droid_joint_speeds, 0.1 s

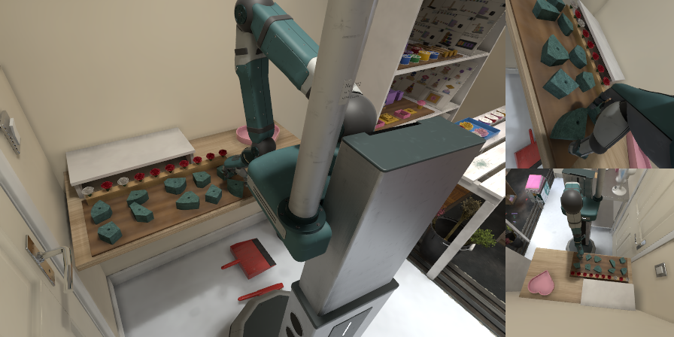R joints -19 56 141 -56 -20, 392 116 68, 12 -17 -98, 82 57 0, 51, tips 16 2 124, 15 92 125, 6 44 74. Torso joints 833. Base. Camera -331 417 734, 70 -36 -61, -41 -91 6

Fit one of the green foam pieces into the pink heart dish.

[-0.16, 0.30, 0.07, -0.78, -1.13, 0.47, 0.000, 0.000, 0.000, 0.000, 0.000, 0.000, 0.000, 0.000, 0.000, 0.000, 0.000, 0.000, 0.00]
